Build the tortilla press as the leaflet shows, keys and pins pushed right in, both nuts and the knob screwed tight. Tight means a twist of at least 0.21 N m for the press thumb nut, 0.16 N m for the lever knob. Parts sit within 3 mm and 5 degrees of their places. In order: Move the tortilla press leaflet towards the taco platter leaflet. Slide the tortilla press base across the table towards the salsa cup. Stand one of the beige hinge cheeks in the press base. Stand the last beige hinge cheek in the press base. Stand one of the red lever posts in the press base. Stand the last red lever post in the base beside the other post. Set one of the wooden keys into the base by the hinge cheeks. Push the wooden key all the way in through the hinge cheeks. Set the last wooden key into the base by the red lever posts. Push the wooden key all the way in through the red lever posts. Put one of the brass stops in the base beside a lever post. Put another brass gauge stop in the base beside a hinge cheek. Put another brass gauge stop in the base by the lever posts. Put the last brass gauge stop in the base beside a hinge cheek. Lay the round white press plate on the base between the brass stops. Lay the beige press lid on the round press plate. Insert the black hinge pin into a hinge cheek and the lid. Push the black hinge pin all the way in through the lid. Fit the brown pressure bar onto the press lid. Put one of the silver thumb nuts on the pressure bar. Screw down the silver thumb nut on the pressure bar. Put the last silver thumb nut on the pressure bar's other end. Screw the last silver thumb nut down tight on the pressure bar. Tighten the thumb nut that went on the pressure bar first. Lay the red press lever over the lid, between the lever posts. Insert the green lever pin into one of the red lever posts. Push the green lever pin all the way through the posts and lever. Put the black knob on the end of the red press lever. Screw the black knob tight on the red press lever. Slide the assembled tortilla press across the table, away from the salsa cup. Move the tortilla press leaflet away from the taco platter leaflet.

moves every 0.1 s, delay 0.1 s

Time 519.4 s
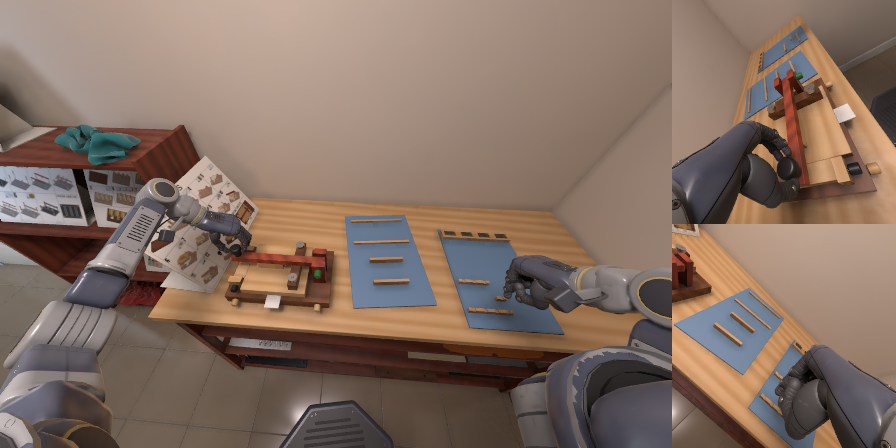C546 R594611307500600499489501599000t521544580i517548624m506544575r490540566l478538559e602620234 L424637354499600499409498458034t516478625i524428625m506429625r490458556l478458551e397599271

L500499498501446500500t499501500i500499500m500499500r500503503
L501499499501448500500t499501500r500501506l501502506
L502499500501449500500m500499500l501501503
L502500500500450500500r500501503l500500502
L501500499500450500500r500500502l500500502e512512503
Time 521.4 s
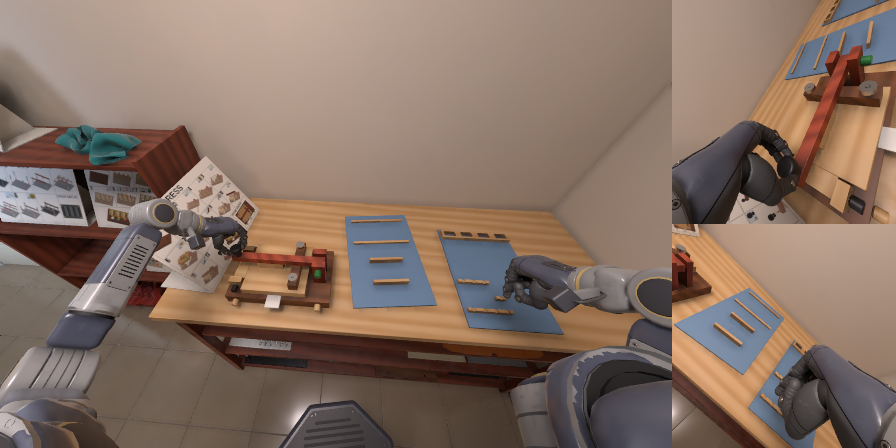C546 R594611307500600499489501599000t521544580i517548624m506544575r490540566l478538559e602620235 L424637354499600499422499437023t517471624i524433625m506433625r490460559l479461554e395602266

L500500500500555499500t499484496i499509498m500508498l500499498
L501499500500545499500t499491498i499505499m500504499r500500499l500500499
L501499499500525499500t500499500i500501500m500501500r500501501l500501501
Lt500500499i500498500m500498500
Lt500501500i500497500m500497500
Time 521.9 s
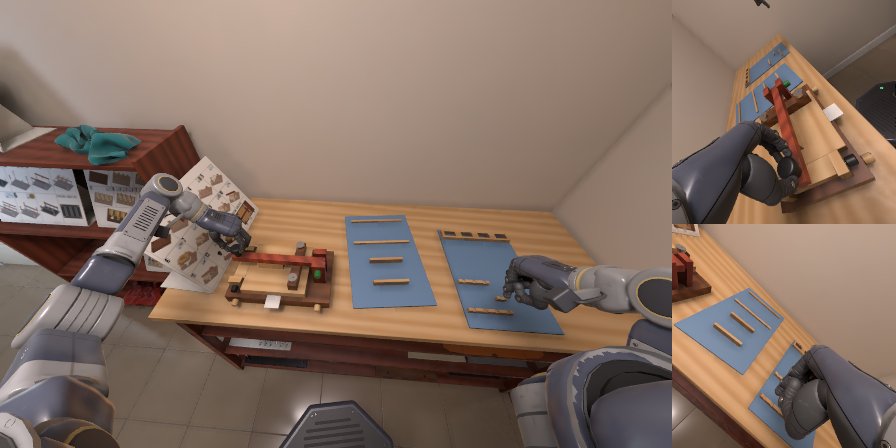C546 R594611307500600499489501599000t521544580i517548624m506544575r490540566l478538559e602620234 L424637354500600500400500496026t517474624i524432625m505432625r490460558l478461553e400591281

L500500498500488501500t500502500i500496500m500496500
L500500499500466501500t500505500i500495500m500495500r500500502l501500502e485518470
L500500498500451500500t499506500i500498500m501497500r500500503l500500503
L500499498501448500500t499504500i500499500m501499500r500500503l500500503
L501499498501448500500t499501500l500500503
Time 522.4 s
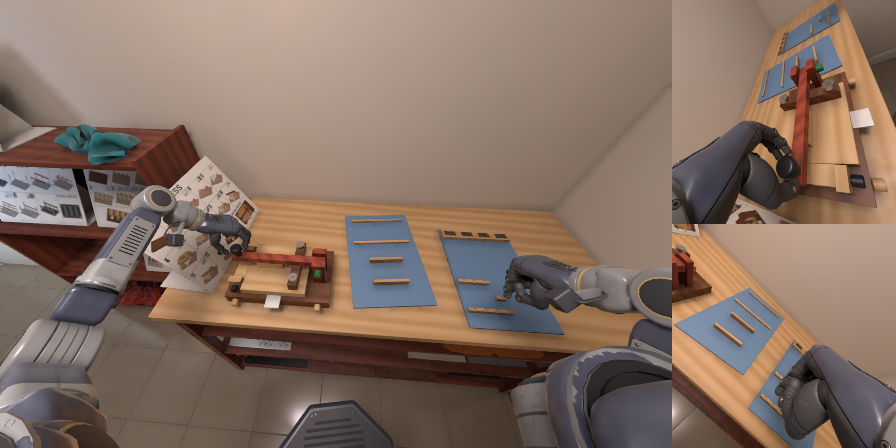C546 R594611307500600499489501599000t521544580i517548624m506544575r490540566l478538559e602619234 L424637354499600499422499438037t516479624i524428625m506427625r490460561l478461556e395601266

L501499499501449500500r500500502l501500503e508527474
L501499500500450500500r500500502
L501499500500450500500r500500502l500500502
L500500499500450500500r500500502l500500501
L500500499500448501500
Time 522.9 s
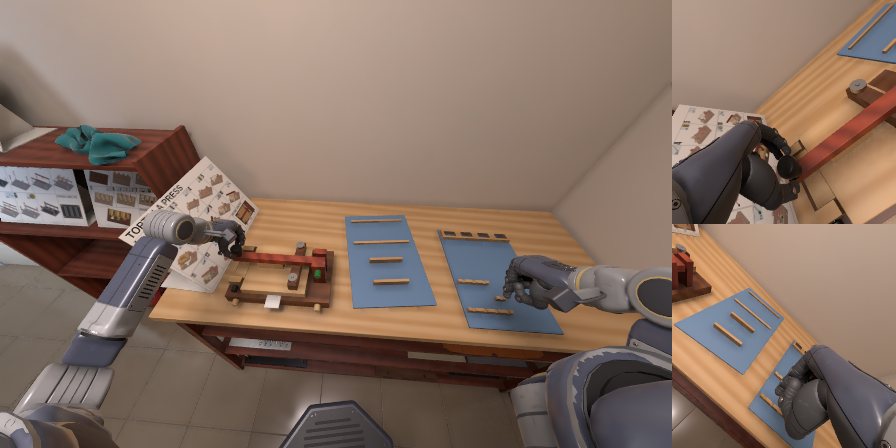C546 R594611307500600499489501599000t521544580i517548624m506544575r490540566l478538559e602620234 L425637354500600499505499400037t515479624i524428625m506427625r490460564l479461559e401612259

L500499499500448501500t500497500i500503500m500503500r500499502
L501499499500467501500t500495500i500504500m500504500
Li500505500m500504500
L499501499499498500500t500496500i500505500m500504500
L499501498500498500500t500499500i500501500m500501500
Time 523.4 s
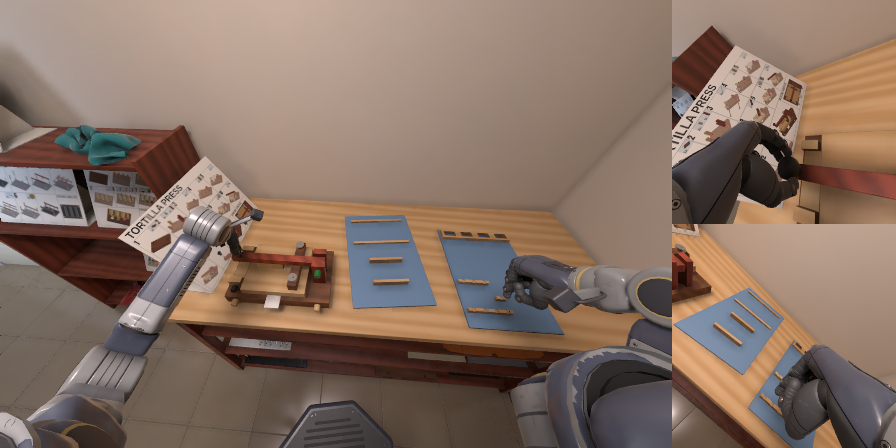C546 R594611307500600499489501599000t521544580i517548624m506544575r490540566l478538559e602620234 L425637354500600500552500415028t516475624i524432625m506431625r490459566l479461559e406614265

L499500498t501486496i499506498m500506498r500500498l500500499
Lt502471490i498512496m499512495r500500497l500500497
Lt503465485i498517494m499516493l501500497
Lt503467486r500500497
Lt504467486i497518494m500517493r500500497l501499498
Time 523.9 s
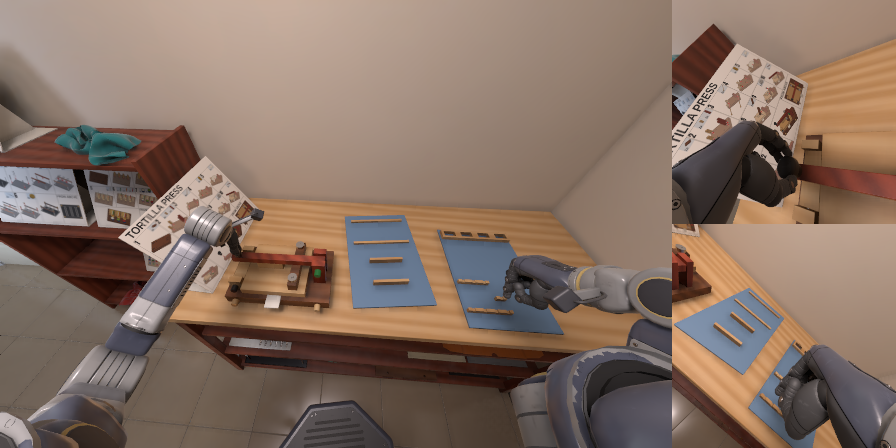C546 R594611307500600499489501599000t521544580i517548624m506544575r490540566l478538559e602620234 L425637354500600500553500415023t515471623i524434625m506432625r491459564l479461557e406615265

Lt503469488i497517495l500500498
L499500499500507500500t504468486i497518494r499500497l500500498e494497497
L500500499500519500500t503469488i498517495m499516494l500500498
L500500499500527500500t503472489i498515495m499515494r500500497l500499498
L499500499500529500500t502474491i498514496m499514495r500499497l500499498
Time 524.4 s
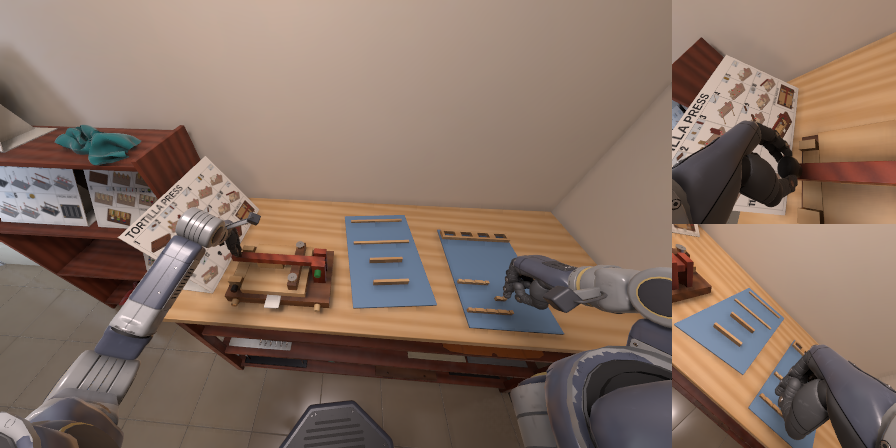C546 R594611307500600499489501599000t521544580i517548624m506544575r490540566l478538559e602620234 L425637354499600500532500405023t515471624i524434625m506433625r490460559l479460553e403614262

L499500499500529500500t502476491i498513496m500513495l500499498
L499500499500529499500t502477492i498512496m500512495e488491493
L500500499500525499500t501478493i498512497m500511496r500499499l500499499
L500500499500517500500
L500500498500512500500t499476492i499514496r500499499
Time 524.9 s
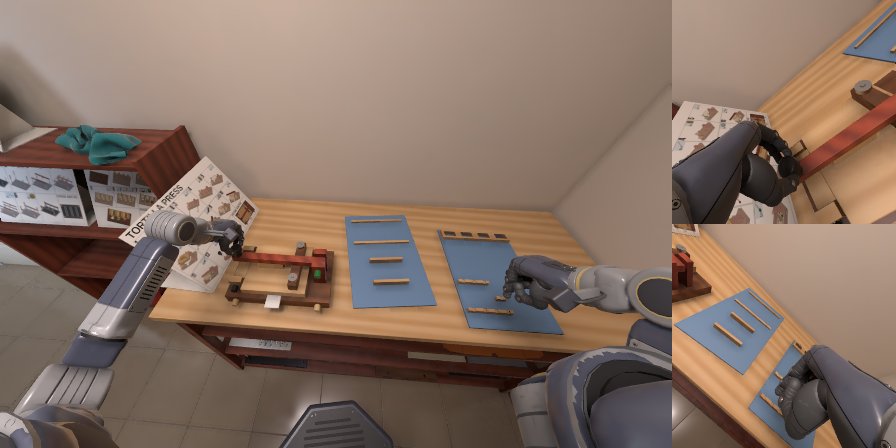C546 R594611307500600499489501599000t521544580i517548624m506544575r490540566l478538559e602620234 L425637354500600500485500401023t518472624i523433625m505434625r490458557l478459551e399610258

L500500498500510500500
L500500499500510500500t497477492r499499499
L500500499500510500500
L501500499500515500500t495477492i498514496
L500500498499523500500
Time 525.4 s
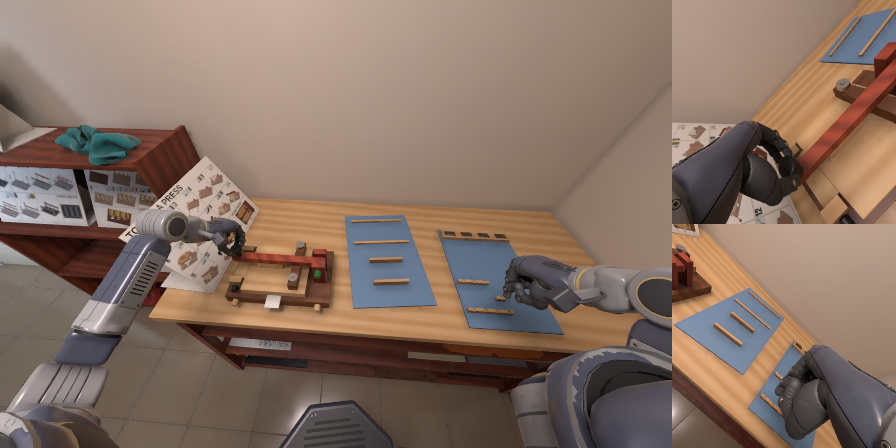C546 R594611307500600499489501599000t521544580i517548624m506544575r490540566l478538559e602620234 L424637354499600500468500405023t519471624i524433625m505434625r490457556l478458551e397609258

L500500498499521500500
L500500499500495500500t493478492i499513496m501510496
hold
hold
hold
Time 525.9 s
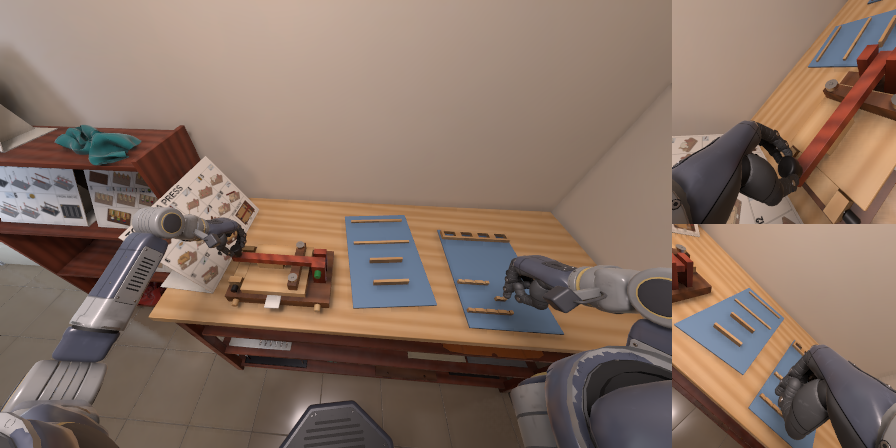C546 R594611307500600499489501599000t521544580i517548624m506544575r490540566l478538559e602620234 L424637354499600500460500408023t518471624i524433625m505433625r489457556l478458551e397608259

hold
L500500500500491500500t493481493i498511497m501510496
L500500499501483500500t494487496i499507498m501507498
L499500499501486500500t499495499i500502499m500503499
L499500499500494500500t503500500i500499500m499500500
L499500499500500500500t504501500i500497500m499498500
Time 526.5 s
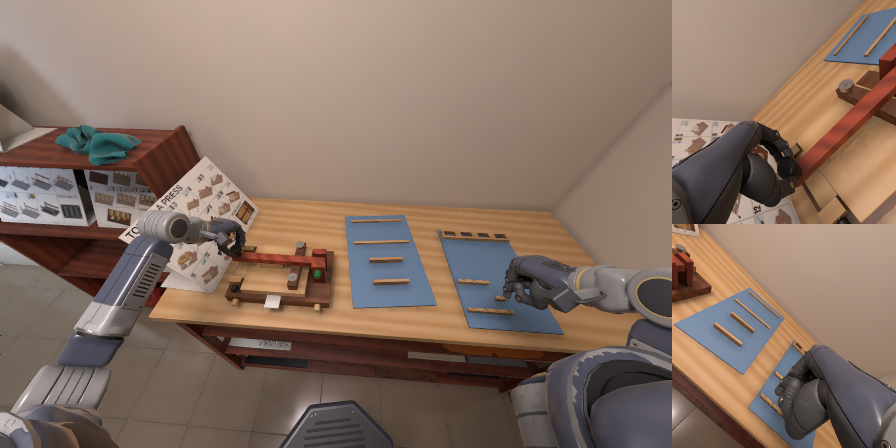C546 R594611307500600499489501599000t521544580i517548624m506544575r490540566l478538559e602620235 L424637354500600501476500403024t514473624i525434625m506433625r489457556l478458551e398610258

L499500499500503500500t503502500i500496500m500497500
Lt502503500i500495500m500496500
L501499500500496500500t499505500i499496500r500501504l500502504
L501499499500478500500m500498500l500501503
L501500498500460500500t498503500m501499500r500502507l501502506
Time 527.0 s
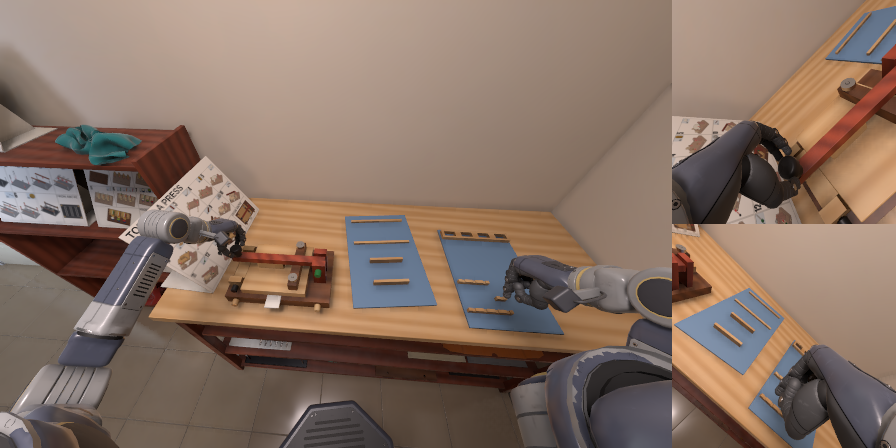C546 R594611307500600499489501599000t521544580i517548624m506544575r490540566l478538559e602620234 L424637354500600500482500402035t517478624i524428625m505428625r490458558l478460553e400612258

L501500499500451500500r500500504l501500503e516508514
L501499500500450500500t499500500r500500503l500500503
L501498500501467501500r500500502l500500502
L500499499501487501500t499497500i500502500m500503500r500501503l501501503
L499500498500498500500t499496500i500504500m500505500
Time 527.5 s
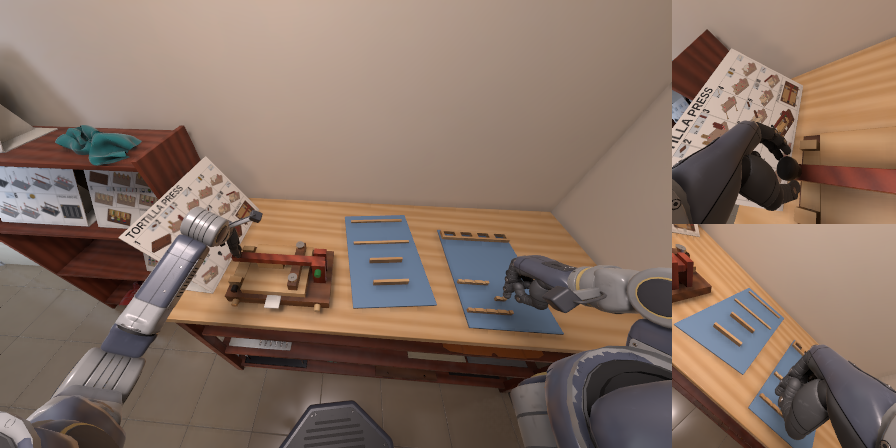C546 R594611307500600499489501599000t521544580i517548624m506544575r490540566l478538559e601620234 L425637354500600500552501415037t516479624i524427625m506427625r490459564l478460558e406615265

L499500498500502500500t500496500
L500499499500501500500t500496500i500504500m500505500
L501499499500499500500t500497500i500504500m500503500
Lt500497499i500501500m500502499
L500500499t501486496i499505498m500506497r500500498l500500498
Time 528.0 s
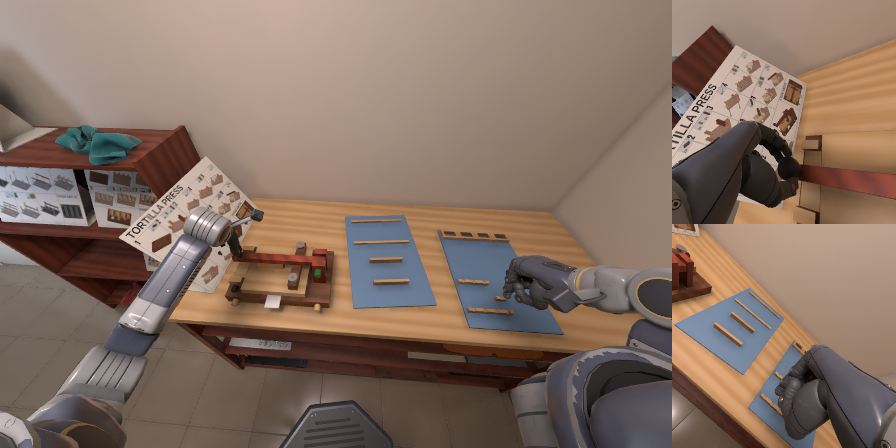C546 R594611307500600499489501599000t521544580i517548624m506544575r490540566l478538559e602620234 L425637354500600500552500415027t515475624i524433625m506433626r490460566l479461560e406615265

Lt502476492i499509497m499511495r500500497l501500497
Lt503476492i499511497m499512495
Lt503475492i499511497m499513495r500500497l501499497
Lm500514495r500500497
L499499499500501500500i498511497l500500498
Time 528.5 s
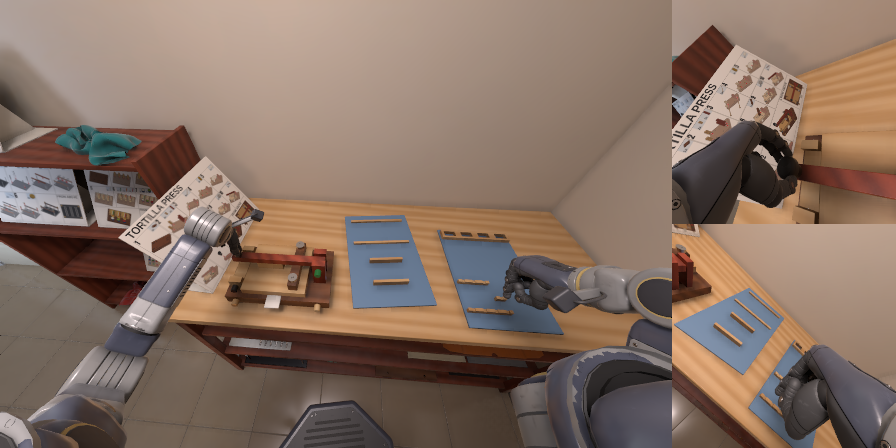C546 R594611307500600499489501599000t521544580i517548624m506544575r490540566l478538559e602620234 L425637354500600500552500415023t515472624i524434624m506433625r490460562l479461556e406615265

L499499499500510500500r500499497l500500498
L499499499500521500500e489497489
L498500498500526500500i498512497r500499497l500499498
L498500498500526500500t499472489i498514496m499515494r500499497l500499498
L499499499500517500500t496469487i498517495m500515493
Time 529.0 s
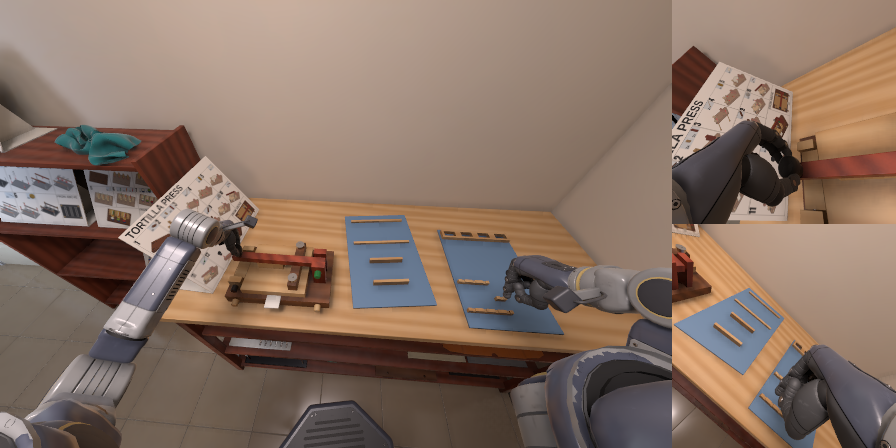C546 R594611307500600499489501599000t521544580i517548624m506544575r490540566l478538559e602620234 L424637354500600500524500403023t522472624i523433625m506435625r490459558l479460553e402613260

L500499499500507500500t494466485i498519494m500516493l500499499
L500499499t493466485r500499499l500499499
Lt492467486
Lt491469487i499519494m500515493
Lt489472488i499517494m501514493
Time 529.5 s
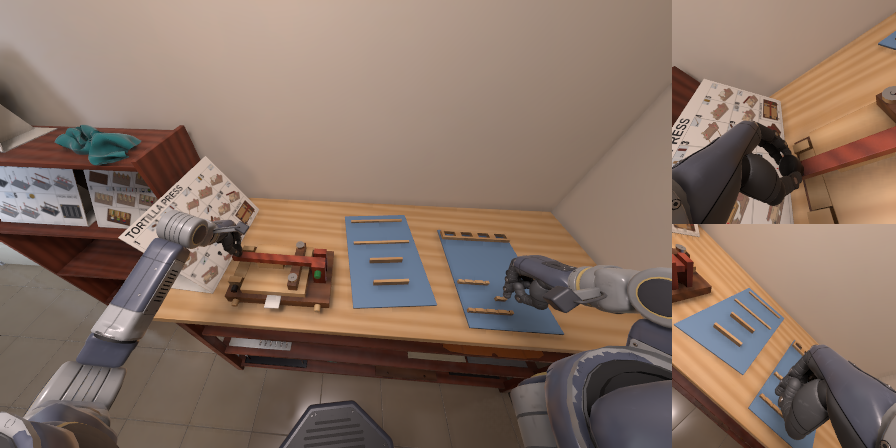C546 R594611307500600499489501599000t521544580i517548624m506544575r490540566l478538559e602620234 L424637354499600500514500401022t523471624i523432625m505436625r490458556l478459551e401613259

L500500498t488474489i499516495m501512494
L501500498t487475490i499515495
Lt487476491i499514496m500511495
Lt487476491
Li499513497
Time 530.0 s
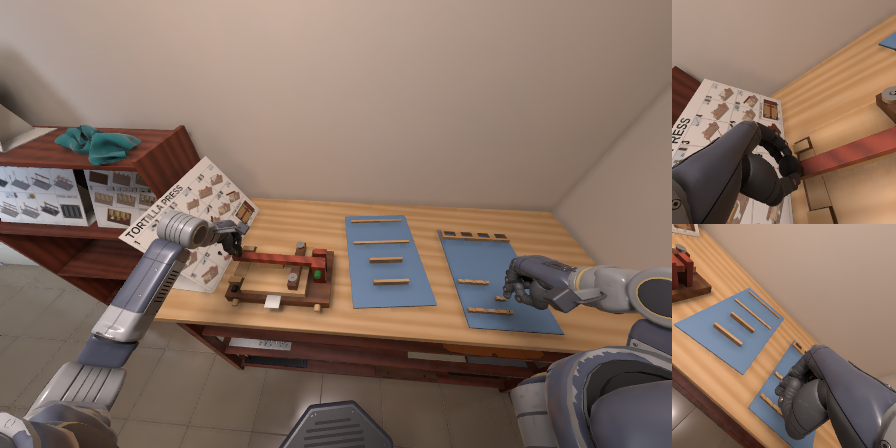C546 R594611307500600499489501599000t521544580i517548624m506544575r490540566l478538559e602620234 L424637354499600500515500401023t520472624i524433625m506435625r490457556l478459551e402613259

Lt488476491
L500500498500496500500t488478491
L500500498500487500500t488479492i499511497m501510496
L500500499500485500500t494488497i499506499m500506498
L500500499t502499500i499500500m500501500e501498505
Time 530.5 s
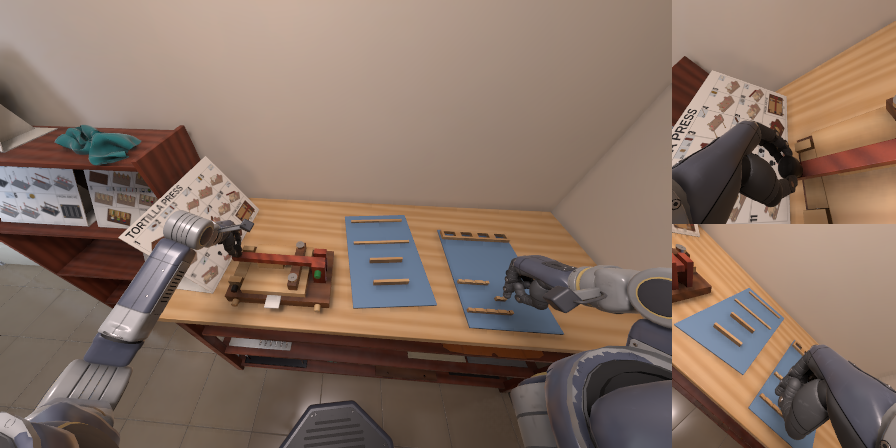C546 R594611307500600499489501599000t521544580i517548624m506544575r490540566l478538559e602620234 L424637354500600500530501405023t514472624i524433625m506433625r490457556l478459551e404614261

Lt504501500i500498500m499500500
L500500498500500500500t504502500i500497500m500498500
L500500499500493500500t502503500i500496500m500497500
L501500500500481500500t501505500i500495500m500495500r500501502l500500501
L501499500500479500500t499505500m500495499r500501504
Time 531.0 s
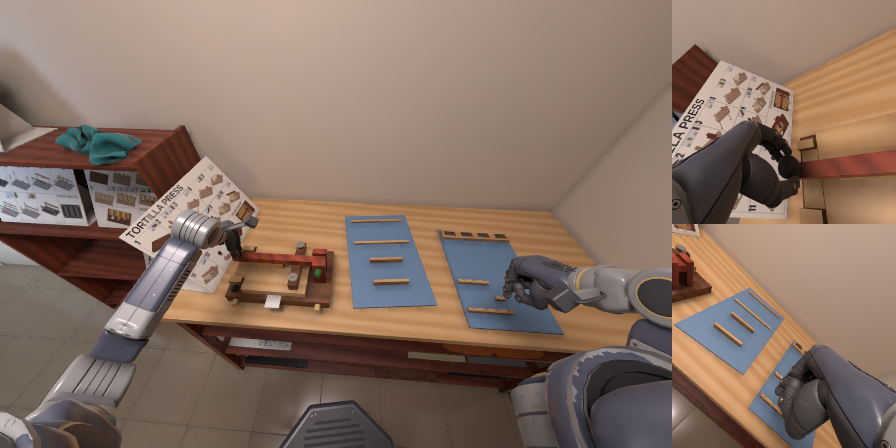C546 R594611307500600499489501599000t521544580i517548624m506544575r490540566l478538559e602620234 L425637354500600500544500410032t518476624i524428625m506430626r490458556l478459551e405614264

L501499500500488500500t498503500i500499500m500497499l501502505
L500499499500497500500t497495500i499505500m501505500r500501508l501502508
L499499498500501500500t498495500m501504500
Li500505500m500505500r500501505
L500500499t500501500i500501500m500501500
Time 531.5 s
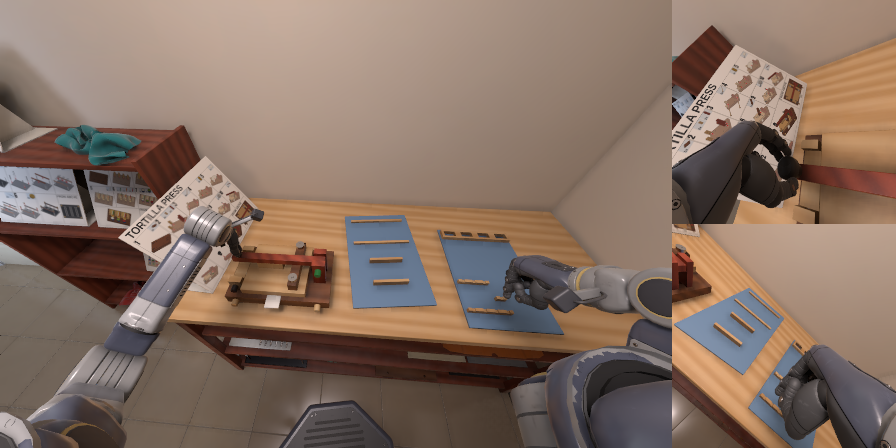C546 R594611307500600499489501599000t521544580i517548624m506544575r490540566l478538559e602620234 L425637354500600500552500415028t515475624i524431625m506431625r490460566l479461560e406614265

L500500500500499500500t501488497i499506498m500507498r500500499l500500499
Lt503473491i498513496m500513495r500500497l500500497
L500499499t504463484i498518494m499518492l501500497
Lt504465485r500500497
Li498518494m499519492r500500497l501499498
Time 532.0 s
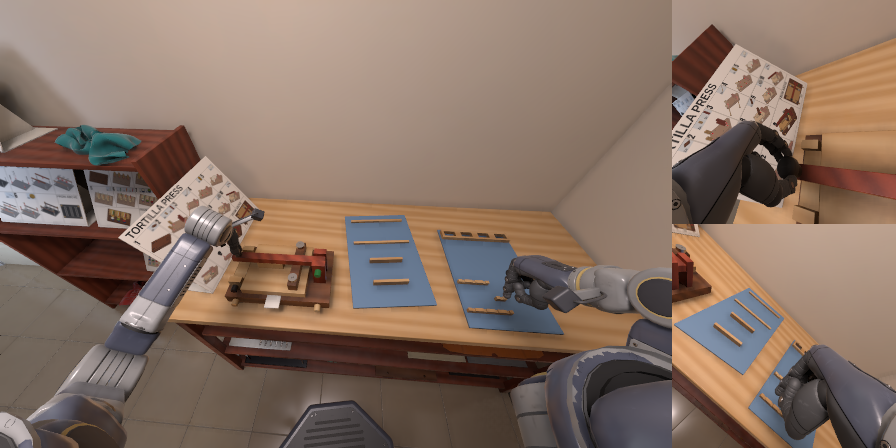C546 R594611307500600499489501599000t521544580i517548624m506544575r490540566l478538559e602620234 L425637354500600500553500415023t515471623i524433625m506433625r490460563l479461557e406614266

Lt504468487i498517495m499518493l500500498
Lt503472490i498515496m499516494r500500497l500500498
Lt503476492i498511497m500513495r500500497l500500498
Lt502482495i499508498m500510497l500499498
Lt502486496i499506498m500507497r500499497l500499498
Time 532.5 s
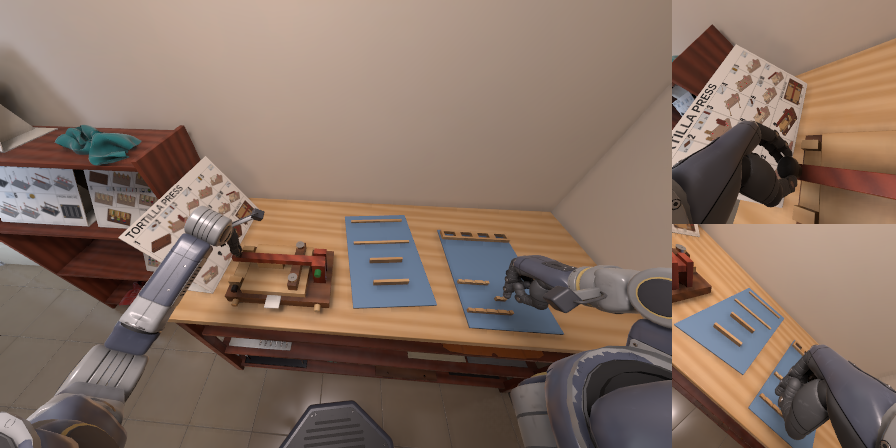C546 R594611307500600499489501599000t521544580i517548624m506544575r490540566l478538559e602620234 L425637354500600500553500415023t515472624i524434625m506433625r490460559l479460554e406614266

Lt501489497i499504499m500506498l500499498
Lt501491498m500505498
Lt501486496i499507498m500508497r499498499l500499499
Lt503474491i499513496m499513494r499498500
L499499499500501500500t504464484i498518494m499518492
L499499499500510500500r500499500
L498499499501520500500t505464484i497518494m500519492e489498488
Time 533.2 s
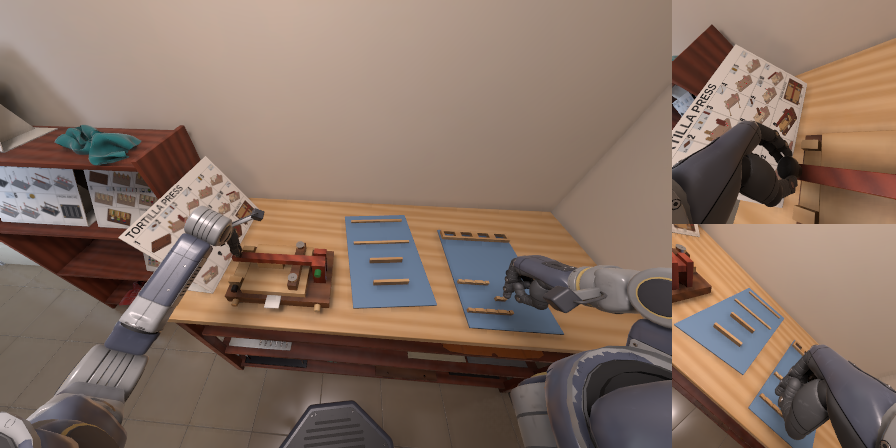C546 R594611307500600499489501599000t521544580i517548624m506544575r490540566l478538559e602620234 L425637354500600500552500415023t515472624i524434625m505433625r490457557l478458551e406614266

L498499498501525500500
L498499498500526500500t501466485r500500499
L499499499500517500500t497468486i498518494m500516492
Lt493470488i499517495m500514494
Lt491472489i499516495m501512494
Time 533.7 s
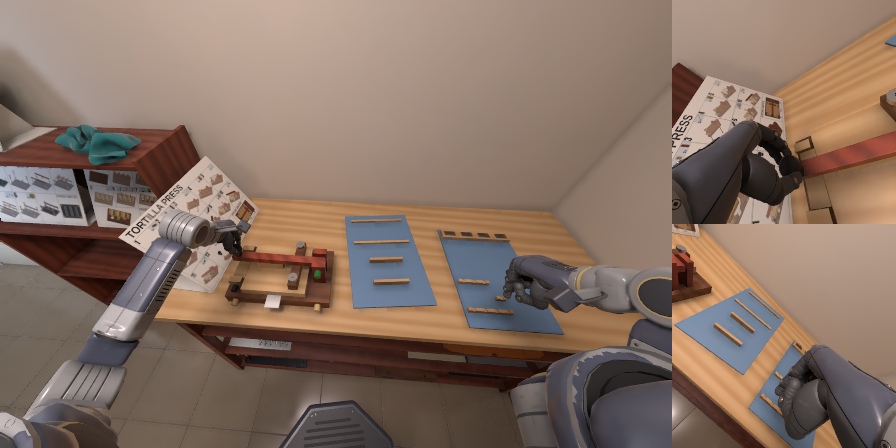C546 R594611307500600499489501599000t521544580i517548624m506544575r490540566l478538559e602620234 L424637354499600500516500401021t523471624i523433625m505436625r490457556l478458551e402613260

Lt490474491i499515496m501511495
Lt489476491
Lt488476491i499514496m500510495
L501500498t487478491i499513496
L502500498t486478492m501509496
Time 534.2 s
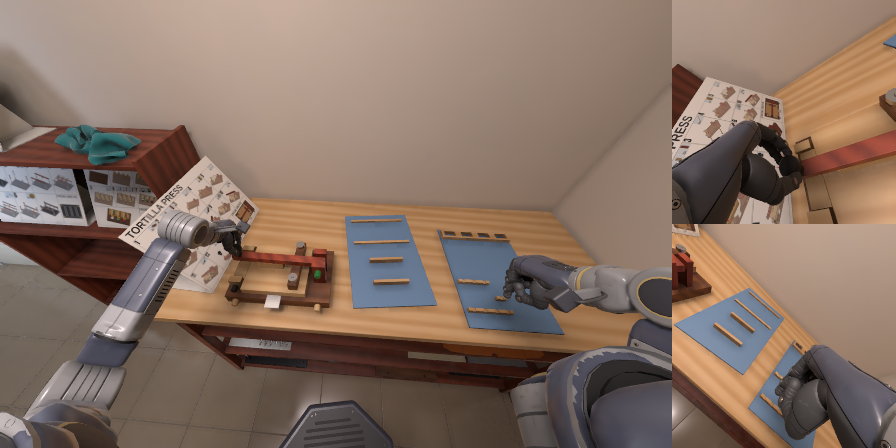C546 R594611307500600499489501599000t521544580i517548624m506544575r490540566l478538559e602620234 L424636354499600500517501401022t522471624i524433625m505435625r490457556l478458551e402613260

Lt486478492
L501500498t487475490i498515496m501512495
Lt486474490
Lt486474489
L501500498500499500500t485476491i499514496m501511495
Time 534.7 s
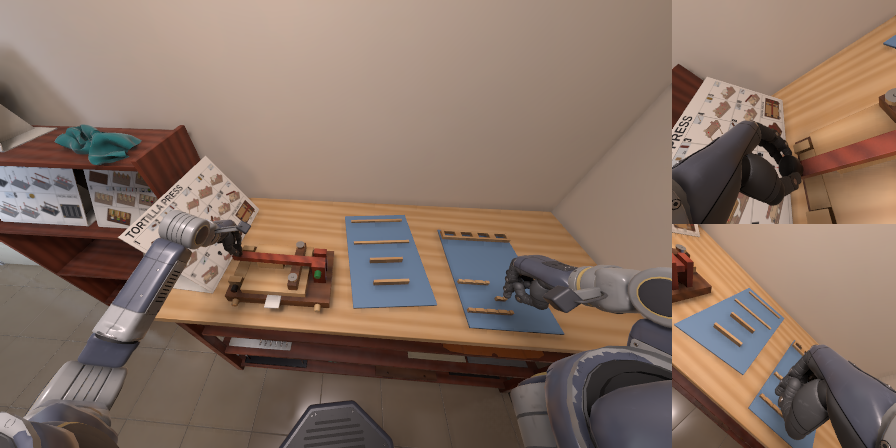C546 R594611307500600499489501599000t521544580i517548624m506544575r490540566l478538559e602620234 L424637354499600501517501401022t521471624i524432625m505435625r490457556l478458551e402613260

L501500498500494500500t486479492i499513496m501510495
L501500498499490499500t487481493i499512497m501509496
L501500498499488499500t488482493i499510497
L501500498500490500500t489482494i499510498
hold
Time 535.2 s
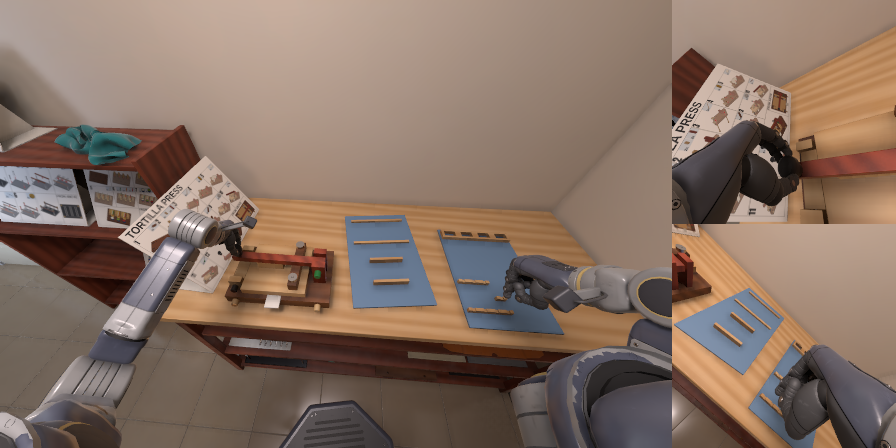C546 R594611307500600499489501599000t521544580i517548624m506544575r490540566l478538559e602620234 L425637354500600500535500406023t517472624i524433625m506433625r490457556l478458551e404614262

Lt495490497i499505499m500506498
Lt501499500i500500499m500501500
Lt501501500i500498500m500499500
Lt500502500i500497500m500497500
L500500499t499503500i500496500m500496500
Lt499506500i500494500m500494500r500501502l500501501
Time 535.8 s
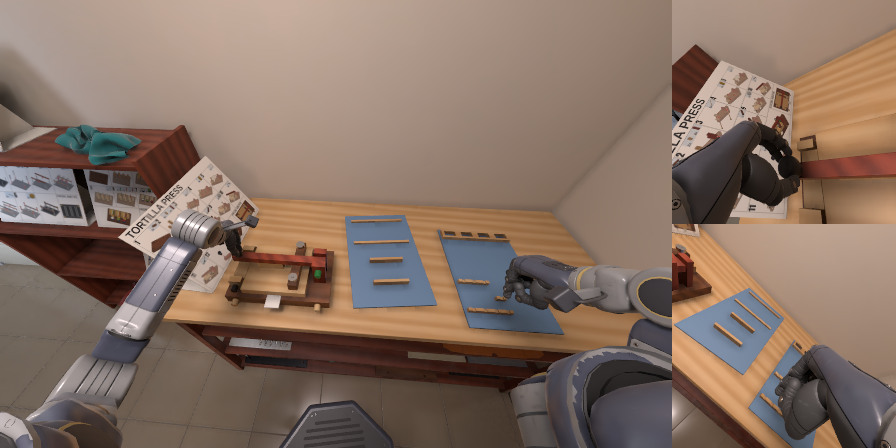C546 R594611307500600499489501599000t521544580i517548624m506544575r490540566l478538559e602620234 L425637354500600500535500406028t518474624i525430625m506431625r490457556l478458551e404614262

Lt498506500i500496500r500500504l501502503
Lt498504500i499499500r500501504l501502506
Lr500502506
Lr500502505
Lr500501505l500500502
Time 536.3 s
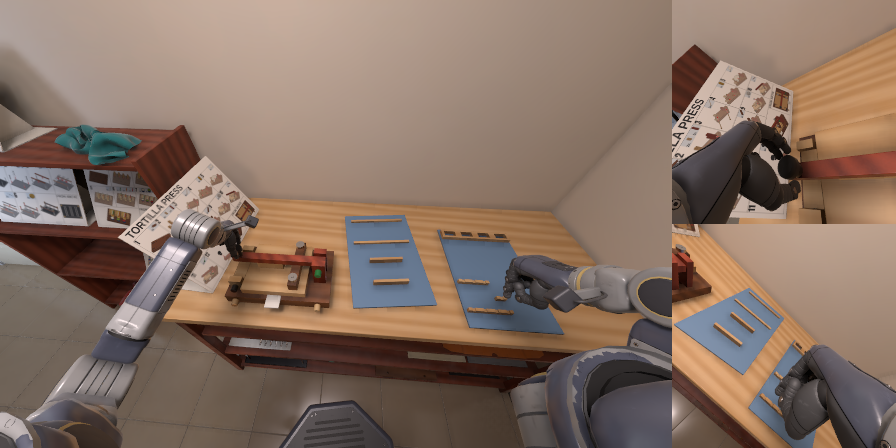C546 R594611307500600499489501599000t521544580i517548624m506544575r490540566l478538559e602620234 L425637354500600500535500406039t516480624i524426625m506426626r490459562l479460557e404614262

L500499499500501500500t499500500r500500502l500500502
Lr500500502
hold
L499500499500499500500
hold
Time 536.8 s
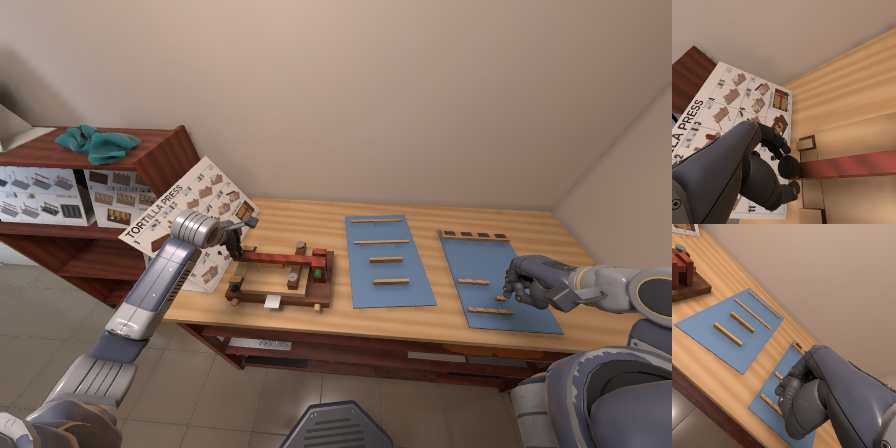C546 R594611307500600499489501599000t521544580i517548624m506544575r490540566l478538559e602620234 L425637354500600500534500406039t515480624i524427625m506426626r490460566l479460559e404614262

hold
L500499499
hold
hold
L499499500
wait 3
R490500506501503500500 L501489498e495493504
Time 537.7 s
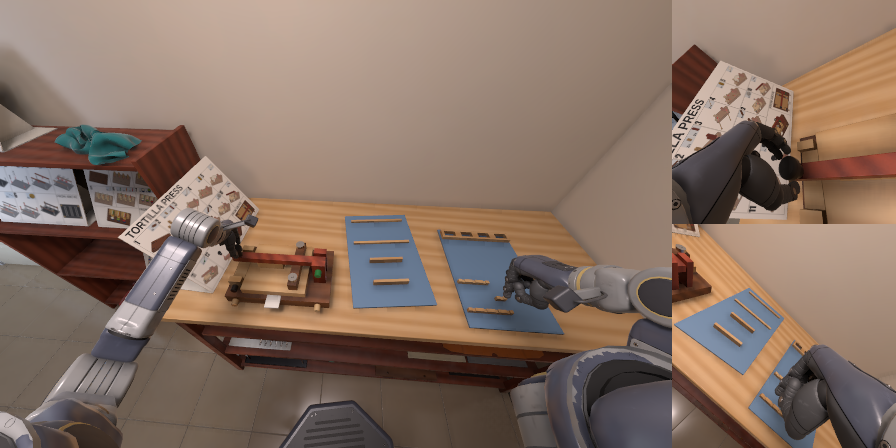C546 R594611307500600499489501599000t521544580i517548624m506544575r490540566l478538559e602620234 L425637354500600500535500406039t515480624i524427625m506426626r490460566l479460559e404614262

R479500514501507500500 L502478497501499500500
R471500520501510500500 L508476493503496501500
R466500524501512500500 L516480488505492502500
R464500525502512500500 L524484482507488504500
R464500525502512500500e510489542 L529487478508487504500
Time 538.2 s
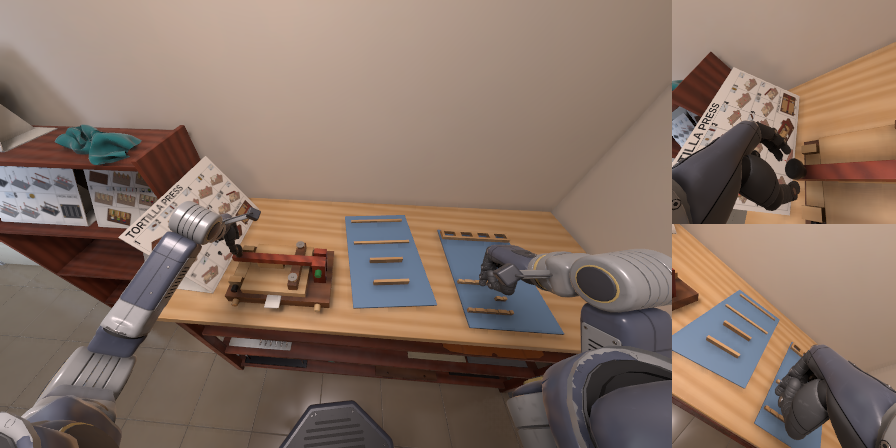C546 R580612317500600501505499600000t521544580i517548624m506544575r490540566l478538559e605618248 L430627351497600506543506410039t515480624i524427625m506426626r490460566l479460559e405613265

R463503523502513500500e513482544 L530492476509492504500
R462507519502512500500e506485543 L529499474508499504500
R461512514506504500500e493500525 L527508472507507503500e504514479
R461516509509495500500e486512501 L525514471507514502500e500515465
R461520503511491499500e486517485 L524516470507516502500e499515458
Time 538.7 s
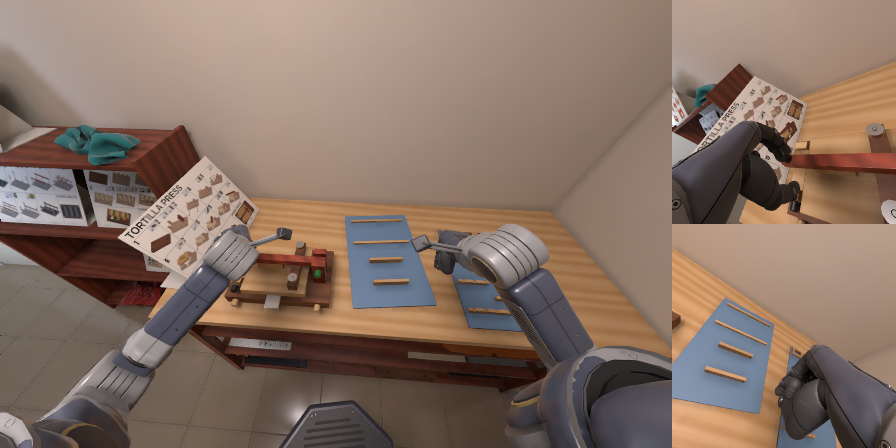C546 R559616328501600507519493598000t521544580i517548624m506544575r490540566l478538559e605616264 L445626338490597521544523413039t515480624i524427625m506426626r490460566l479460559e408620256

R463523499511490499500e488516477 L525516470506516502500e496509458
R463524499511490500500e492512477 L526516471506516502500e489500463
R464525500511490500500e497506481 L525516474506516502500
R464525500510490499500e501502489 L519514479504513502500
R465524500510490499500 L513511484502509501500
